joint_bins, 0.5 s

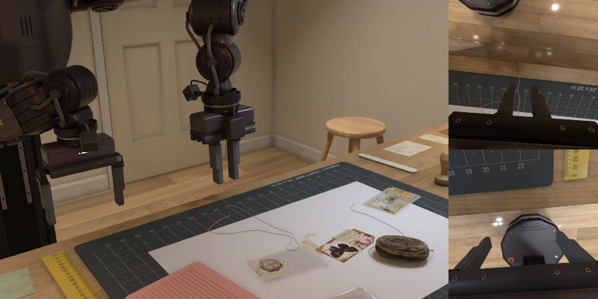R joints 8 -6 -43 106 2 -115 41, 372 47 773, 0 0 -100, 0 -100 0, 110. L joints 104 58 -118 108 -70 0 -40, 457 284 802, 5 0 -100, -2 100 0, 24. Torso joints 639. Camera 1131 -170 1135, -78 53 -33, 56 83 -3

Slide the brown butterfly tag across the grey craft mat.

128 128 128 129 128 128 128 255 121 91 123 51 152 139 106 56 128
